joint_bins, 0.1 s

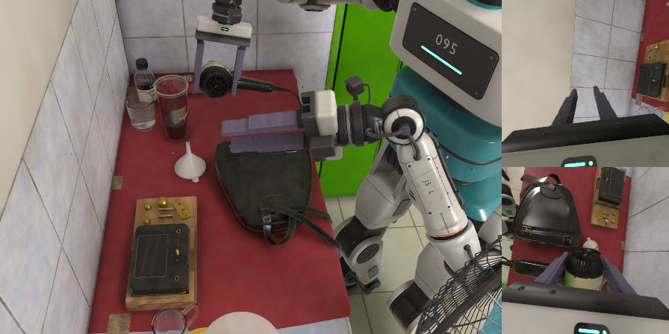R joints -6 62 22 114 77 -94 -51, 408 -422 231, 30 21 -93, 88 -43 19, 81. L joints 41 10 -33 123 19 -72 125, 559 -26 447, 80 -56 -23, -34 -10 -93, 40. Torso joints 372. Base. Camera 827 500 982, -35 -61 -72, -87 49 1

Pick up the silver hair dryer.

131 120 135 133 129 134 138 142 128 128 128 128 128 128 128 80 128 128 128 128
